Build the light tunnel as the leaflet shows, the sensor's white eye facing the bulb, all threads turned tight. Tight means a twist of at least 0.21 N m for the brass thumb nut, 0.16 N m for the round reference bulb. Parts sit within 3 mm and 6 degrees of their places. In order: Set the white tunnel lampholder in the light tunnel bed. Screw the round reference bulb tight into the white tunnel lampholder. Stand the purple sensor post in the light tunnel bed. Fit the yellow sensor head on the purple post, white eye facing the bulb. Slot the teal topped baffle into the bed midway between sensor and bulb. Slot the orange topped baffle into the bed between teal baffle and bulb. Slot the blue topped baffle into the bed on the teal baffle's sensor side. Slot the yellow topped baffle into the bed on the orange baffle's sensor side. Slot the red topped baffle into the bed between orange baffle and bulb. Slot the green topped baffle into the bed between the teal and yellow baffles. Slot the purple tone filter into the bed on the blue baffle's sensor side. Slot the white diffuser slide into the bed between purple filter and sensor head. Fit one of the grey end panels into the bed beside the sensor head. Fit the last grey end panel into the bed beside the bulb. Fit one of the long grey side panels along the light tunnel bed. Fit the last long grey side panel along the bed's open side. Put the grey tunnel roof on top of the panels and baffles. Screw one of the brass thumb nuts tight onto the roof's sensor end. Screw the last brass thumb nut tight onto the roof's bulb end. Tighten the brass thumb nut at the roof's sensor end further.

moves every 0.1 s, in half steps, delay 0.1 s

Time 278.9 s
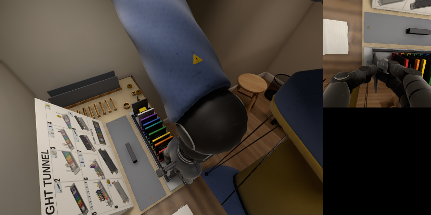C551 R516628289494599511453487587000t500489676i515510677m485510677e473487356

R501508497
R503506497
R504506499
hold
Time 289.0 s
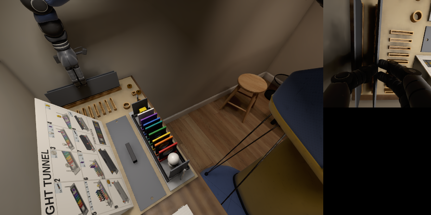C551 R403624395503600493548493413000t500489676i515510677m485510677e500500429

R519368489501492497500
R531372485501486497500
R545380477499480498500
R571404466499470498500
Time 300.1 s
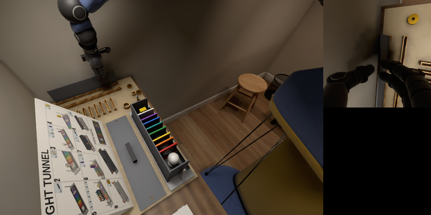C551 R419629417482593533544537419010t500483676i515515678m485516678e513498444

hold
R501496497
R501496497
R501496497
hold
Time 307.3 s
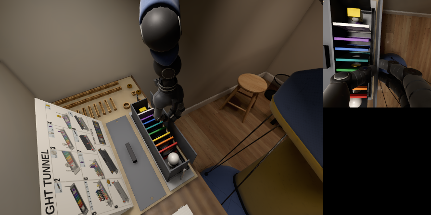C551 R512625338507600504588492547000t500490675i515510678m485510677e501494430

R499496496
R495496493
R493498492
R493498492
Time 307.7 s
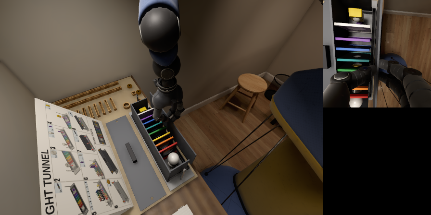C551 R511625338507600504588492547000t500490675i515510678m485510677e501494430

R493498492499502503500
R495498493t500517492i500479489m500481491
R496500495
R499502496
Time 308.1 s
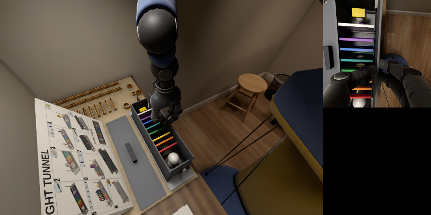C551 R509626336506600503588493547000t500490675i515510678m485510677e501494429

R501506497
R503506497
R503506497
R502506499
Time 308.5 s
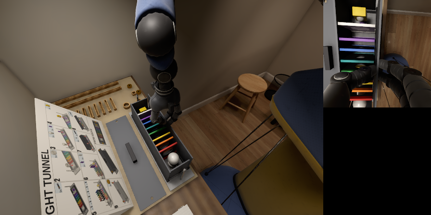C551 R509628336506600503588493547000t500490675i515510678m485510677e500496429

R502508499
R502506499
R503506497
R501506497
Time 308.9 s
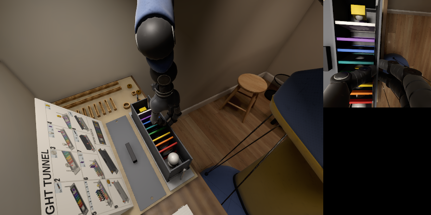C551 R509630336506600503588493547000t500490675i515510678m485510677e500497429

R501508497
R504506499
R504502499
hold
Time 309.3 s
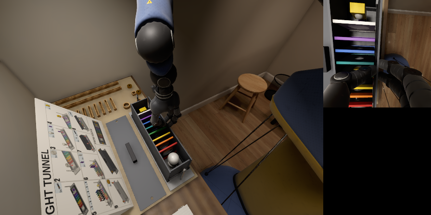C551 R509632336506600503588493547000t500490675i515510678m485510677e499499428

hold
hold
hold
R498498494
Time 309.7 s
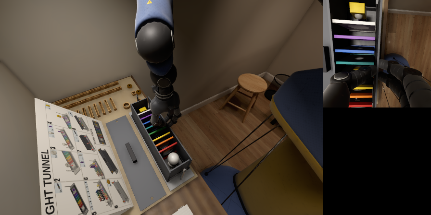C551 R509632336506600503588493547000t500490675i515510678m485510677e499499428

R495498493t500513495i500484492m500485493
R496498495t500504499i500494498m500495498
R501498496t500499500i500501500m500501500
Rt500498500i500502500m500502500
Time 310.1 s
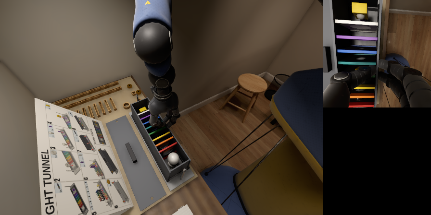C551 R507632336506600503588493547000t500489675i515510678m485511678e499499428

Ri500502500m500502500
hold
hold
hold
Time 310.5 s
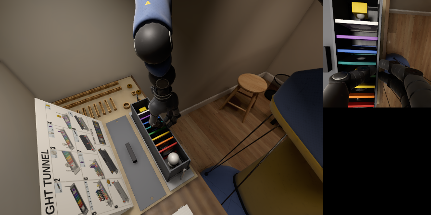C551 R508632336506600503588493547003t500487675i515513678m485513678e499499428

hold
hold
hold
R502494499t500497500i500503500m500503500
R502488499t500494500i500506500m500505500
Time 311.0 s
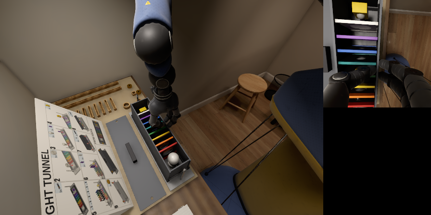C551 R508632336506600503588493547004t500487675i515513678m485513678e499499428

R501484497t500494501m500505500e506490506
R503478497e507484508
R504468499t500498501e511478513
R502456499
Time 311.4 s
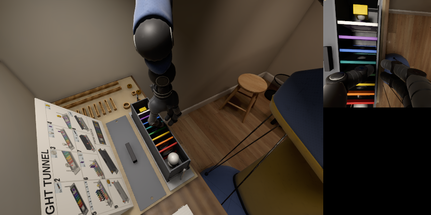C551 R508629336506600503588493547014t500481676i515518678m485518678e499497428

R502454499t500499500m500501500
R502458499
R501474497
R501490497
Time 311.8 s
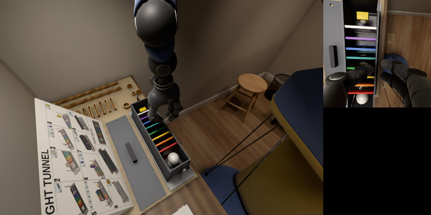C551 R508621336506600503588493547016t500480676i515519678m485519678e501491430

hold
hold
R495484493
R481470483t500496500i500504500m500504500
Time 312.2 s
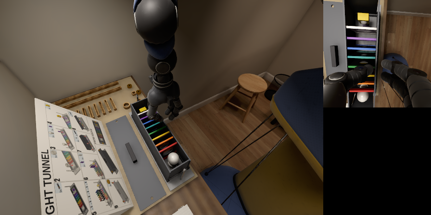C551 R507620336506600503588493547016t500480676i515519678m485519678e501490430

R449474465e486480473
R421488446501498502500t500496500i500504500e470486458
R402498436e461496446
R399506434499498503500e462502442
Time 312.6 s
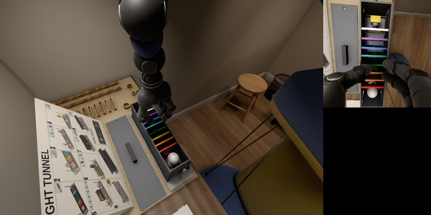C551 R497616329506600503588493547024t500476676i515522678m485523678e498487423

R410526441e462516443
R424546449e463530445
R443562461
R463572473499498503500
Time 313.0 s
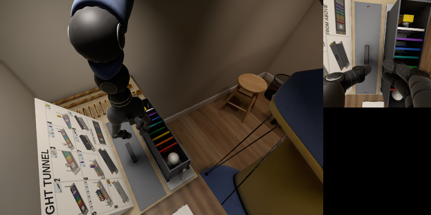C551 R477621317506600503588494548025t500475676i515523678m485523678e489489409

R479580484
R491582493
R499570496e492548495
R503552497e495534498
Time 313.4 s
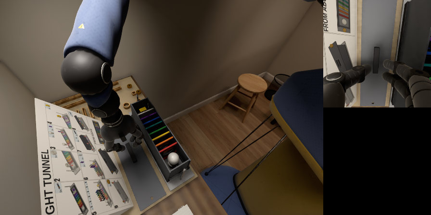C551 R470638313505600503587494549025t500475676i515523678m485523678e484500402

R506526498499500503500e499518503
R504508499
hold
hold
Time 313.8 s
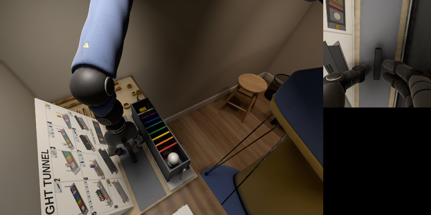C551 R470645313504600502587495549025t500475676i515523678m485523678e483504401

hold
hold
R504514501500502500500
R507530502
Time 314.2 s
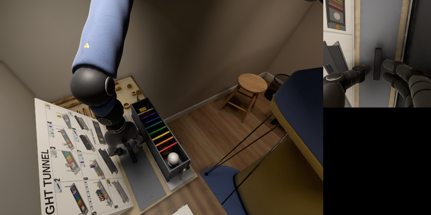C551 R470646313504600502587495549025t500475676i515523678m485523678e483504401

R504538501501502502500
R501532497
R503518497
hold
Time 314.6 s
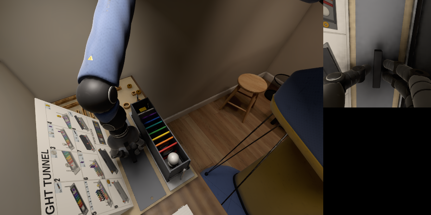C551 R471654314504600503588495547025t500475676i515523678m485523678e482509400

hold
Rt500504500i500496500m500496500
Ri500495500
Rt500505500i500495500m500495500
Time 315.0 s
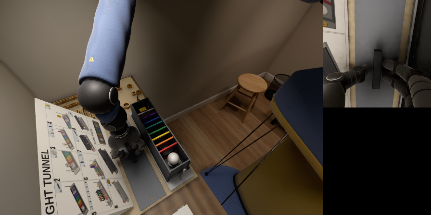C551 R471654314504600502588496547022t500477676i515522678m485522678e482510400

Rt500505500i500495500m500495500
Ri500495500m500495500
Rt500503499i500496499m500497499
Rt500513495i500490496m500490496
Rt500522489i500483492m500484492
Rt500525488i500481491m500481492
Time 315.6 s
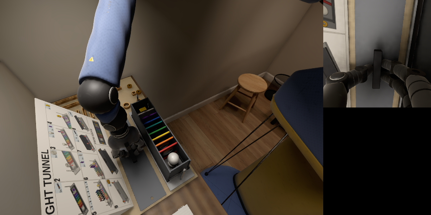C551 R471654314504600502588496547014t500481677i515517678m485517678e482510400

Rt500525488i500480491m500481492
hold
hold
R502470499
R502440499
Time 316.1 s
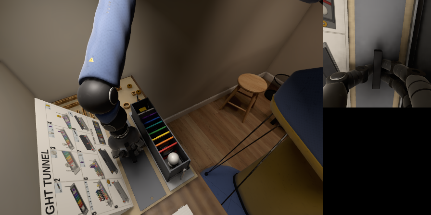C551 R471654314504600503588496547012t500482676i515516678m485517677e482510400

R504404501e513442519
R510378505e520424525
R521366510e526418537
R533368516e531420540
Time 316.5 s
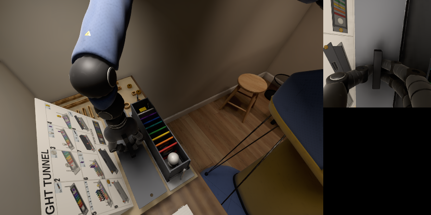C551 R471636314503600502588496547012t500482676i515516678m485517677e485499404

R560398531e538442552
R585428546e545464565
R601462555e545484566
R602490552e540504562
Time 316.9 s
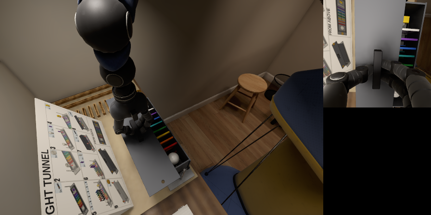C551 R483614321503600502588497547012t500482676i515516678m485517677e493485415

R575512537e525518544
R541522519e511522524
R517518505e503518509
Re503508508
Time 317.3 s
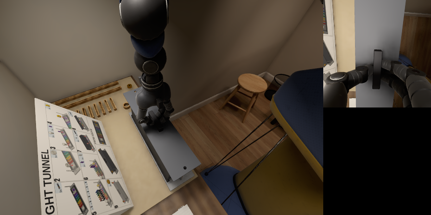C551 R499616329503600502588496547012t500482676i515516678m485517677e498487424

hold
hold
hold
hold
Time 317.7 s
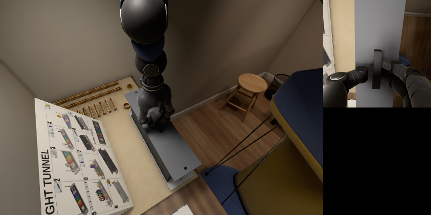C551 R499617329504600502588496547012t500482676i515516678m485517677e498488424

R502498499
R501504497
R501506497
R501506497501502502500
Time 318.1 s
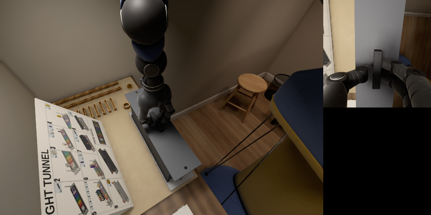C551 R499618329504600502588496547012t500482676i515516678m485517677e498488424

R501506497
R503506497
R503506497
R503506497
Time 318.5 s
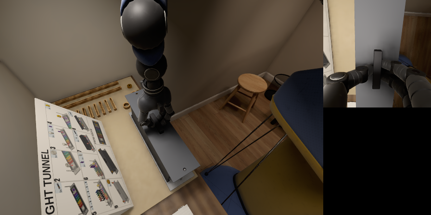C551 R499620329503600502588496547012t500482676i515516678m485517677e497490423

R502506499
R502506499
R503506497
R503506497
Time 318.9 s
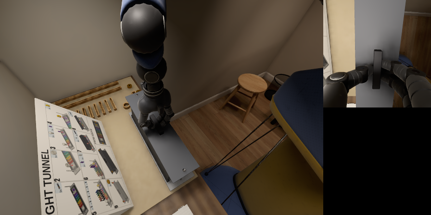C551 R499622329503600502588496547012t500482676i515516678m485517677e497491423

R504506499
R504506499
R502504499
hold
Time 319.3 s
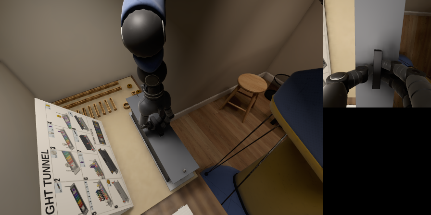C551 R499625329503600502588496547012t500482676i515516678m485517677e496493423

hold
hold
R503500497t500513495i500490497m500490497
Rt500499500i500499500m500499500
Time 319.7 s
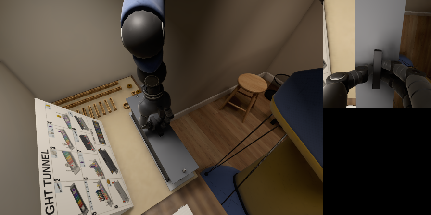C551 R499625329503600502588496547012t500482676i515516678m485517677e496493423

Rt500498500i500501500m500501500
Rt500498500i500503500m500503500
Rt500497500i500504500m500504500
hold
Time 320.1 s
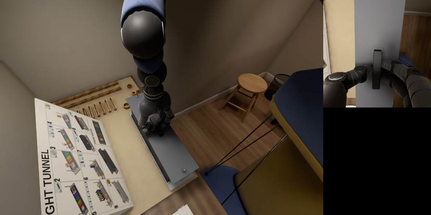C551 R499625329503600502588496547016t500479676i515518678m485518678e496493423

hold
R504496499t500499500i500502500m500502500
Rt500499500i500502500
Rt500499500
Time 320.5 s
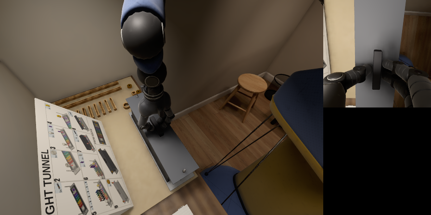C551 R499625329503600502588496547022t500477676i515521678m485521678e496494423

Rt500499500
hold
hold
R501490497
R502480499e509486507
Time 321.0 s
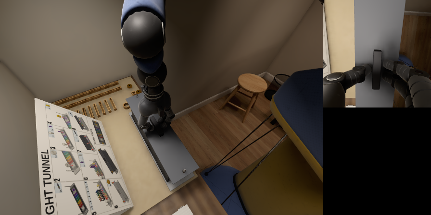C551 R499625329503600502588496547024t500476676i515523678m485522678e496494423

R500464506500498500500e518476519
R492456520e529474534
R473466555500496500500e552486566
R458484590500492500500t500497500i500503500m500504500e574504592
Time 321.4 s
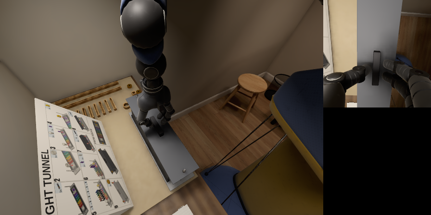C551 R498619331503600502588496547024t500476676i515523678m485522678e499489426

R449494610498490501500e588512602
R446496613501490502500t500497500e585512593
R447496611501490502500m500501500e580514579
R446496609501490502500e576516568
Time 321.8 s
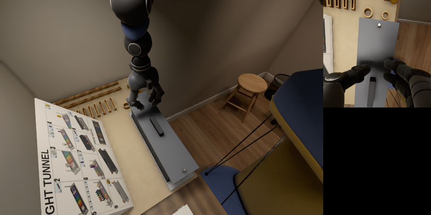C551 R488617353503600501585497553030t500473676i515525678m485526678e516490445

R446496609501490504500e574518563
R447498611501490504500e565520551
R447498613501490502500e561518546
R447502613501490502500e551516535
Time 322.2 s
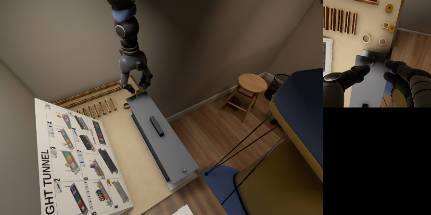C551 R476617377502600500580498559031t500473676i515526678m485526678e531493458

R447510611501490504500
R447520606501490504500
R453534594503490501500
R459546581503492501500e504514505
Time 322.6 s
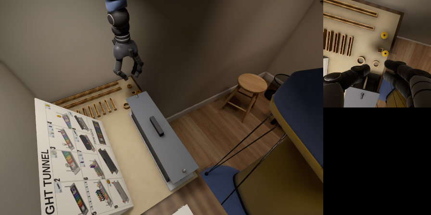C551 R465620402501600499576500565031t500473676i515526678m485526678e541497465

R468558563501494502500
R477566547501496504500
R485576529501496504500
R491580516
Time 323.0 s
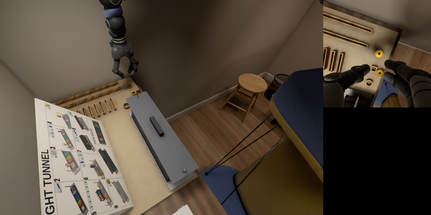C551 R457633417501600499572500569031t500473676i515526678m485526678e541501466

R495572504
R499556496e485536493
R502530495e492526496
Re497512499
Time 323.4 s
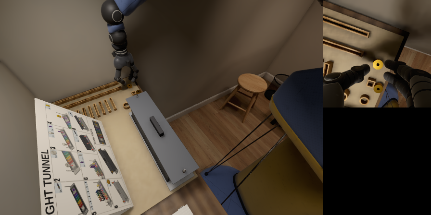C551 R456648420501600500572500570031t500473676i515526678m485526678e537507464

hold
hold
R501510497e497522499
R501522497e498532501
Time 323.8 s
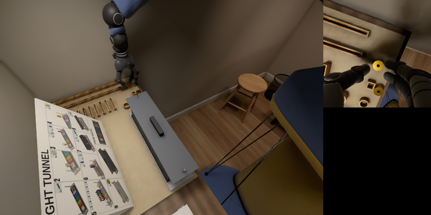C551 R456649420500600500572500570031t500473676i515526678m485526678e537508464

R504528499e495528498
R504522499
R503512497
hold
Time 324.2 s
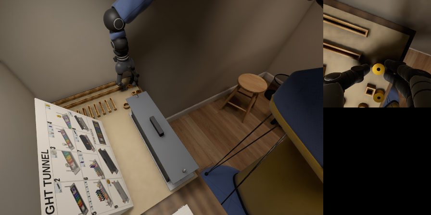C551 R456655420500600500572500570031t500473676i515526678m485526678e537513464

hold
Rt500505500i500495500m500496500
hold
Ri500495500m500496500
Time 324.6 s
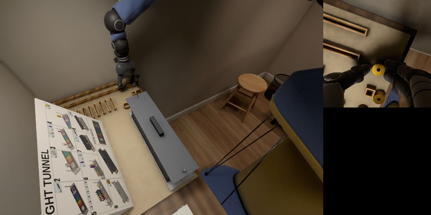C551 R456656420500600500572500570030t500473676i515525678m485526678e537513464

Rt500505500i500494500m500496500
Rt500500501i500499500m500496500
Rm500495500
Rt500505498i500495498m500498499
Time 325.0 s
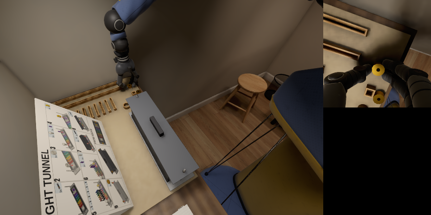C551 R456656420500600500572500570022t500477677i515521679m485521678e537513464

Rt500513495i500490496m500493497
Rt500519492i500486495m500489496
Rt500517493m500489496
Ri500486495m500488495
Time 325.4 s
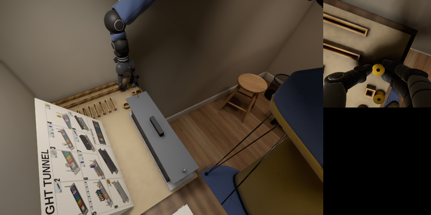C551 R456656420500600500572500570019t500479676i515520678m485520678e537513464

Rt500516494i500485495
Rm500487496
Rt500517493
Ri500485495m500487496
